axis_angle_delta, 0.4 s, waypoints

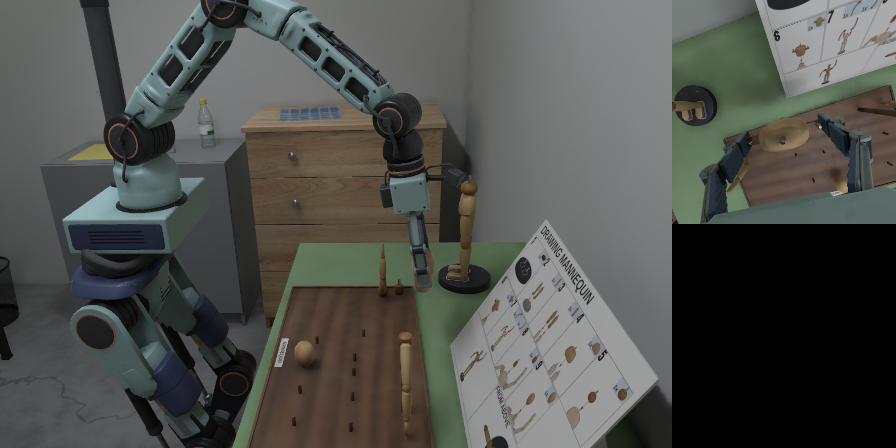R 606 -183 167, 17 -1 -98, -6 -100 0, 111. Base. Camera 531 -1087 630, -8 92 -38, 100 7 -4

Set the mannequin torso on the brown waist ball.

position: 5.4 11.5 8.2; rotation: 0.01 -0.02 -1.00 4.0; gripper: 10.1
base: 0.0 0.0 0.0
